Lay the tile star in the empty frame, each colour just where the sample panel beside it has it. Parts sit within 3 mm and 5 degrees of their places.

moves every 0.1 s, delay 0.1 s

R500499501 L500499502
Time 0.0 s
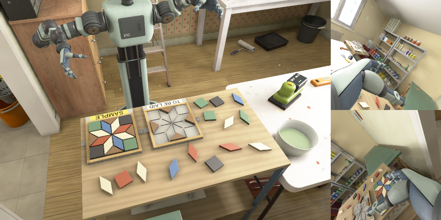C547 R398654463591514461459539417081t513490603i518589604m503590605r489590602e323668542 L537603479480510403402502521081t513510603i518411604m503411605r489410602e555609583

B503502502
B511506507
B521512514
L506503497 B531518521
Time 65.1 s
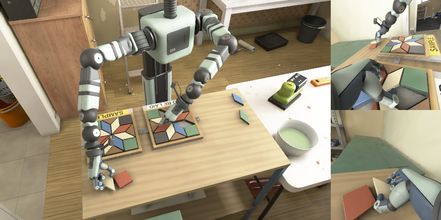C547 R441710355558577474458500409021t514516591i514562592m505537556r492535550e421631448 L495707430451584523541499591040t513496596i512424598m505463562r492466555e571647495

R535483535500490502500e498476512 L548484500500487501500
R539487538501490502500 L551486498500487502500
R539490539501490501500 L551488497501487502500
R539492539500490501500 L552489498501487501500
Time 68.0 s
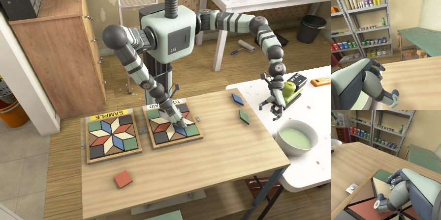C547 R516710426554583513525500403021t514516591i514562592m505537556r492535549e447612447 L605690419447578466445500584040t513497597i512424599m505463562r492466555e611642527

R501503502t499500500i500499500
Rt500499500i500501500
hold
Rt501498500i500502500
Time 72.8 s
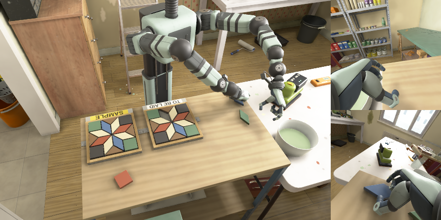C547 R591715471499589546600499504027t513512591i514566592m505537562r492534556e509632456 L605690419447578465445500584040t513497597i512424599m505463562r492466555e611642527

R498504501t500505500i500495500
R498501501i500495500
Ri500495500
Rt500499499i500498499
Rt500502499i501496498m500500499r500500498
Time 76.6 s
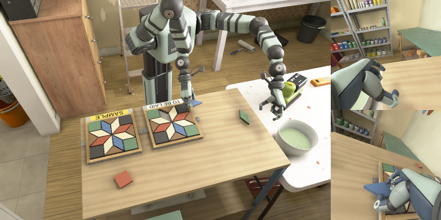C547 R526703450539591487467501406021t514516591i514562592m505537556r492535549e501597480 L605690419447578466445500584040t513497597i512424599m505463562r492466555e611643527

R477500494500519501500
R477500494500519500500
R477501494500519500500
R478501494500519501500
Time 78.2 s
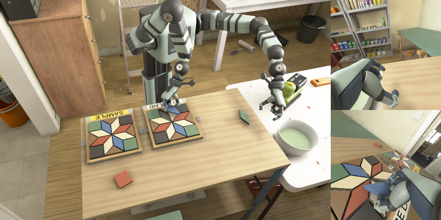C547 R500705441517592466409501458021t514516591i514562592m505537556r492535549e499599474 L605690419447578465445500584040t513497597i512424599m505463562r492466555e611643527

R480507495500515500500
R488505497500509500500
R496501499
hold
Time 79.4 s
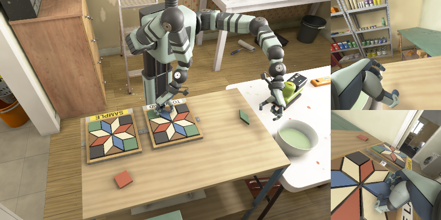C547 R494711439511592463403501475021t513516591i514562592m505537556r492535549e501605468 L605690419447578466445500584040t513497597i512424599m505463562r492466555e611643527

R499500500r500500499
Rt500498500i500502500
Rt500496500i500504500m500500503r500499503
Rt500498500m500500505r500499504
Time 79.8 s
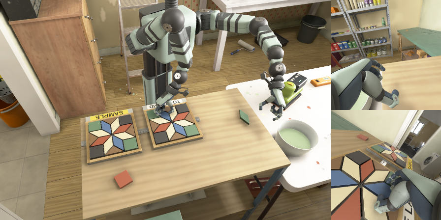C547 R494712439511592463403501474023t513514591i514563592m505537556r492535549e501605468 L605690419447578465445500584040t513497597i512424599m505463562r492466555e611643527

Ri500502499m500500505r500499505
Rr500499504
R499498500t500499500i500501500m500500502
R497492497t499496501i499505501
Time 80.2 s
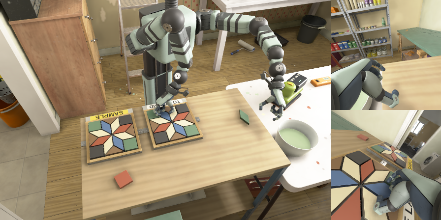C547 R494712439511592463403501474026t513513591i514566591m505537561r492534555e501605468 L605690419447578465445500584040t513497597i512424599m505463562r492466555e611643527

R494485492499499500500t499492505i499508505e486490499
R489480482497497499500t499492506i499508506e480487497
R484479473496495499500
R480481466496495499500
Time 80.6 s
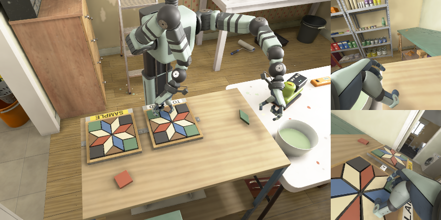C547 R491705433512591461404501471039t512504596i512575597m505537562r492534555e493599468 L605690419447578465445500584040t513497597i512424599m505463562r492466555e611643527

R478485463496495498500
R478487461495495498500
R478488460495495498500
R478489460495494498500
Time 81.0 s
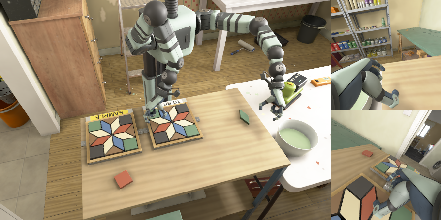C547 R482698416517588456407501464041t512503597i512576598m505537562r492534555e480596463 L605690419447578466445500584040t513497597i512424599m505463562r492466555e611643527

R477490461495494498500
R478492461496495498500
R478492460496495498500
R478492460495495498500
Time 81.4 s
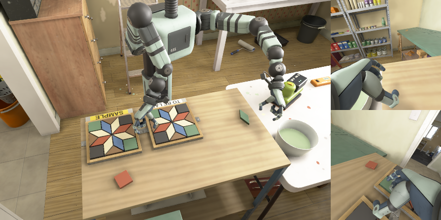C547 R472694398524585452410501457041t512503597i512576598m505537562r492534555e465597459 L605690419447578466445500584040t513497597i512424599m505463562r492466555e611643527

R477493460495495498500
R477494460495494498500
R478494461496494498500
R482495467496495498500
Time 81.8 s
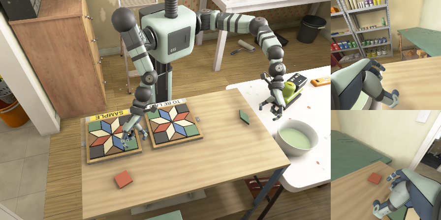C547 R462691380530580449414500449041t512503597i512576598m505537562r492534555e451600455 L605690419447578466445500584040t513497597i512424599m505463562r492466555e611643527

R487496476496496498500
R493497488
R498498497
hold
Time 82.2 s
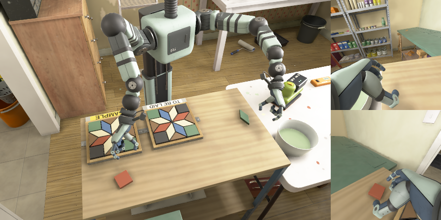C547 R457690371534578447416499446041t512503597i512576598m505537562r492534555e447603454 L605690419448578466445500584040t513497597i512424599m505463562r492466555e611643527

hold
hold
hold
R501499502
R502499503
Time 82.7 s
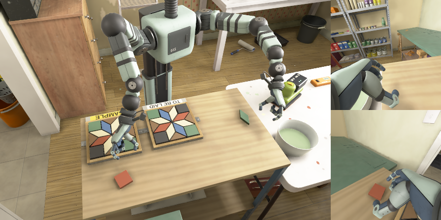C547 R457690371534578447416499446041t512503597i512576598m505537562r492534555e447603454 L605690419447578466445500584040t513497597i512424599m505463562r492466555e611643527

hold
hold
hold
hold
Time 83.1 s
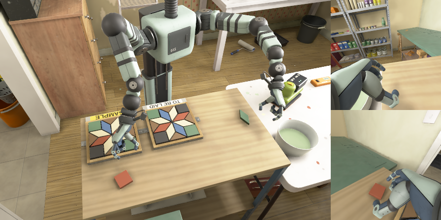C547 R458690371534578447416499446041t512503597i512576598m505537562r492534555e447603454 L605690419447578466445500584040t513497597i512424599m505463562r492466555e611643527

hold
hold
hold
hold
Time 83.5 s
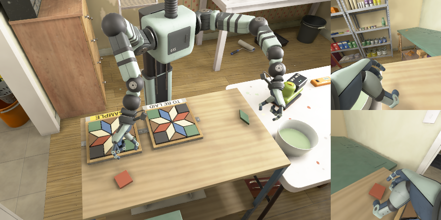C547 R458690371534578447416499446041t512503597i512576598m505537562r492534555e447603454 L605690419447578466445500584040t513497597i512424599m505463562r492466555e611643527

hold
hold
hold
hold
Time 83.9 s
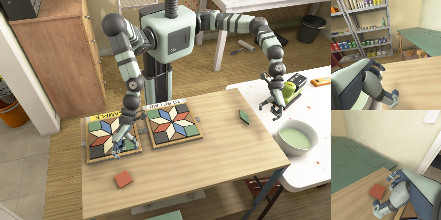C547 R458690371534578447416499446041t512503597i512576598m505537562r492534555e447603454 L605690419447578466445500584040t513497597i512424599m505463562r492466555e611643527

done
